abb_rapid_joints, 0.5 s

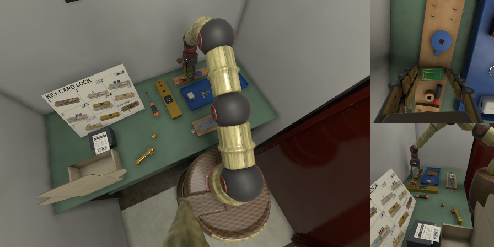R joints -2 62 -3 75 0 46 66, 768 19 34, 0 0 -100, -90 -43 0, 64. Torso joints 312. Base. Camera 33 171 931, 38 -6 -92, -17 -99 0
MoveAbsJ [-1.8,62.5,-2.7,74.7,0.0,45.6,66.4], vmax, fine, tool0;
g_MoveTo 63.8;
Set_torso [312.1];
Set_base [0.0,0.0,0.0];

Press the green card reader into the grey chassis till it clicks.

MoveAbsJ [-1.8,62.5,-2.7,74.5,0.1,45.7,66.0], vmax, fine, tool0;
g_MoveTo 23.8;
